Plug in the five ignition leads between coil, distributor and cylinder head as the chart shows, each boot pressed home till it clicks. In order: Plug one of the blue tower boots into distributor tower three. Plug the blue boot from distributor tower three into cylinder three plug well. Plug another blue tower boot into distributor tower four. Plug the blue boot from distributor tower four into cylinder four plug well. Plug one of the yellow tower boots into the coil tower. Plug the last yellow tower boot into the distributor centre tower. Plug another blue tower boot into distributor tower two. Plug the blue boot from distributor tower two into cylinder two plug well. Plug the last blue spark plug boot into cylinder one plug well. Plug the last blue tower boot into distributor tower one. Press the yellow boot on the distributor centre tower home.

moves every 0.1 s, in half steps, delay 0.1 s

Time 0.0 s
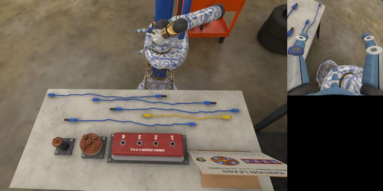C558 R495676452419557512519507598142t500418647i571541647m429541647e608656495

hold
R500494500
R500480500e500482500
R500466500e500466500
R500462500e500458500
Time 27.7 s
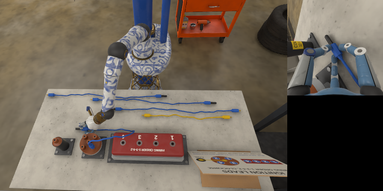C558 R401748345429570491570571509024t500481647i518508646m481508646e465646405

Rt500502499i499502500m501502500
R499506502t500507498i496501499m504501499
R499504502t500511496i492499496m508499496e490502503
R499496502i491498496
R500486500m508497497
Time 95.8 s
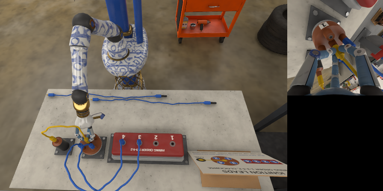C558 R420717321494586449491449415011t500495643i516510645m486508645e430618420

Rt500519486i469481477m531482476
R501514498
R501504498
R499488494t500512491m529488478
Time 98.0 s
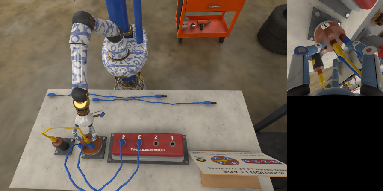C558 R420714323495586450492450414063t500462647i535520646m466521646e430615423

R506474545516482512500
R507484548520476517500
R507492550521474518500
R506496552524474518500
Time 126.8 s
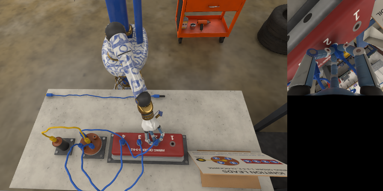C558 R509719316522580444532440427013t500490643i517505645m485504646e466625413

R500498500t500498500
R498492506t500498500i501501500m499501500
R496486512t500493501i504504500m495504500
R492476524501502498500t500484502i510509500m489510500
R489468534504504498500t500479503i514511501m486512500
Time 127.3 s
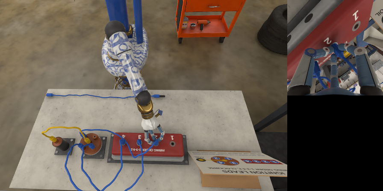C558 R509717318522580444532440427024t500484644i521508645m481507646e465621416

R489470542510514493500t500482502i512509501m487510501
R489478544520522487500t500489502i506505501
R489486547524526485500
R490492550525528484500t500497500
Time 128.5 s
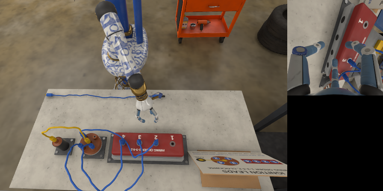C558 R503712349526592469473476407062t500461646i533519647m466519647e456608428

R494512548523526482500
R494512548522528484500
R494514548524528485500
R495516549525526484500
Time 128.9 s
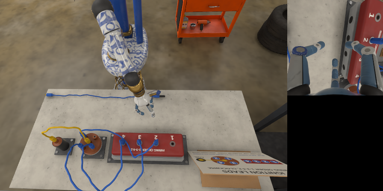C558 R502715359532592478453496412062t500461646i533519647m466519647e452607430

R494516548523526482500
R494516548522526484500
R495516549524526485500
R495518549525526484500
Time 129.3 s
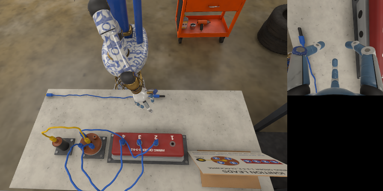C558 R501718370540591486437516424062t500461646i533519647m466519647e448606431

R497520548523528482500
R495520546522528484500
R497520548522526484500
R497522548522526484500
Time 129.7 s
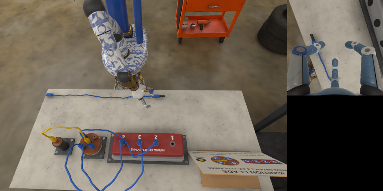C558 R501722380548587492426536442062t500461646i533519647m466519647e441607431

R497522548525526484500
R499524547525526484500
R501524546522526484500
R501524546522526484500
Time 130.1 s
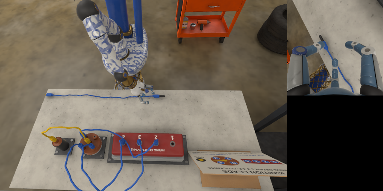C558 R501727390557582496423553465062t500461646i533519647m466519647e432610428

R501526546522526484500e422546477
R503528545522526484500e410562473
R505528539522526484500e409572474
R509526532518522486500
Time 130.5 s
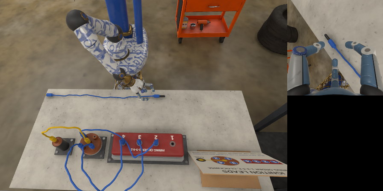C558 R502733400566575497425565490062t500461646i533519647m466519647e415622423

R512522524513516490500
R514518515508510493500
R510512507505504496500
hold
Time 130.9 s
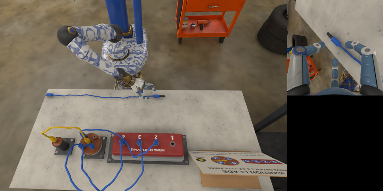C558 R504738404570571496429570504062t500461646i533519647m466519647e404635419

R500500500500500500500
hold
hold
R511510498t500502500i498498500m503499500
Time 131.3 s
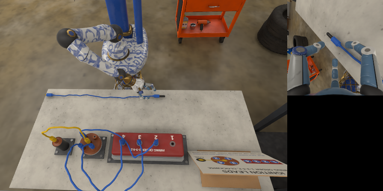C558 R505738404570571496429571504062t500461646i533519647m466519647e404635419

R522520497t500504500i496497500m505498500
R528528496t500504500i496497500
R530530497t500504500i495498500m505497500
R530528497t500504500i495498500m505497500
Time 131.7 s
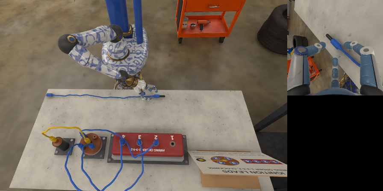C558 R509742404571571496429571504053t500465646i530517647m470517647e404647414

R524524498500498500500t500504500i495498500m505497500
R518518499t500504500i496497500m505497500
R513512500t500504500i496497500m505497500
R507508500t500504500i496497500m505497500
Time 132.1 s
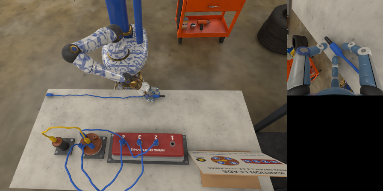C558 R514747403571571497429571503041t500470646i524514647m476514647e405654410

R502506501t500504500i495497500m505497500
R500506500t500504500i496498500m505497500
R500508500t500504500i495499500m505498500
Rt500504500i496499500m505498500
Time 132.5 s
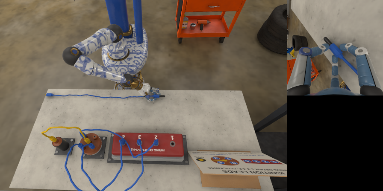C558 R515749403571571497429571504028t500475646i519509646m482509647e405656409

Rt500504500i500503500m500502500
Rt500505500
Rt500502499i496501499m505500498
Rt500504498i491497498m509497497
R498500499t500506497i488496496m512495495
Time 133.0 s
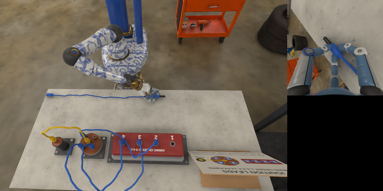C558 R515749403571571497429571503024t500478646i518508646m484508646e405656409

R500492500i489497496
R500482500
R500470500t500503499
R500462500
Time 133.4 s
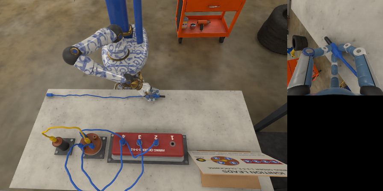C558 R515746403571571497429571504020t500481645i517508646m484506646e406651410

R502462501
R502466501m511498496
R500480500
hold
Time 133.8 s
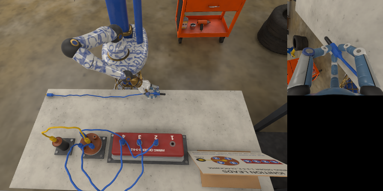C558 R515739403571571497429571503021t500481645i517508646m484506646e408642413

hold
Rm512498495
R500498500t500504499i486495494m514497494
R501488496495494504500t500509496i480492489m520493490
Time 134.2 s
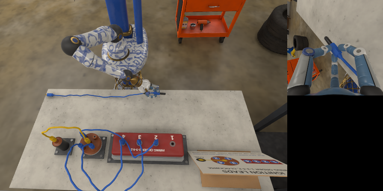C558 R515739403571571497429571503021t500481645i517508646m485507646e409642413

R500476490490486507500i479491488m520493489
R503468480484480511500i478491488m520493489
R505464466482474511500
R509462459479472512500i479492488m520494489
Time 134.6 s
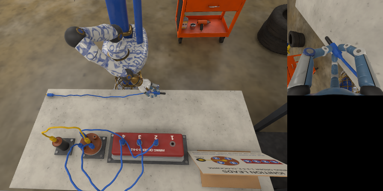C558 R515734400567574498426566489018t500483644i517507646m485506646e427621418

R508462456478472513500m521494489
R508466456479472514500
R509468454479470514500i479493489
R509470452478470513500m521495489
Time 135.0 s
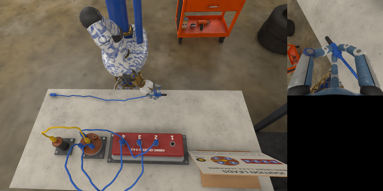C558 R516726391560580500425556463018t500483644i517507646m485506646e444610426

R508472453478472513500t500506497
R508474453478472513500
R511474453478472516500m522496489
R509474452479472514500
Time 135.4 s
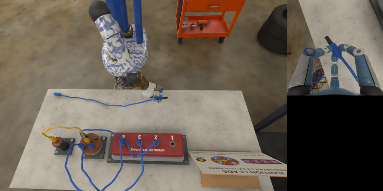C558 R518720381552586499431541440018t500483644i517508646m485506646e453608428

R509476452478472513500
R509478452478472513500
R511478453478472513500
R511476453478470513500t500505498m522496488
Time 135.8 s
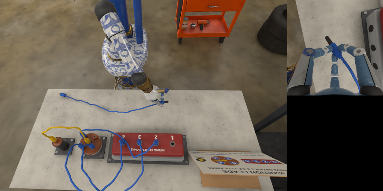C558 R519716372544590496441526424018t500484644i517508646m485507646e457609428

R509478452478470513500
R510478450478472513500
R510478450478472513500i478493488
R511480453478472513500m523497488
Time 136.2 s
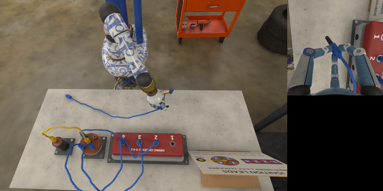C558 R521712361537592490458507410018t500483644i517508646m485507646e461611427

R511482453478472513500
R510480450478472513500t500504498
R512480451478472513500
R510480450478472513500
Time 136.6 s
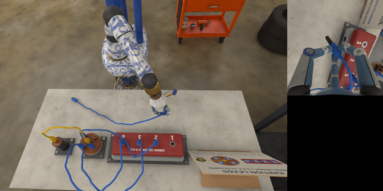C558 R523707351531594483478489403018t500483644i517508646m486507646e465613424

R509482452478472513500t500504499
R510484450478472513500
R512484451478470513500m523498488
R512484451478470513500
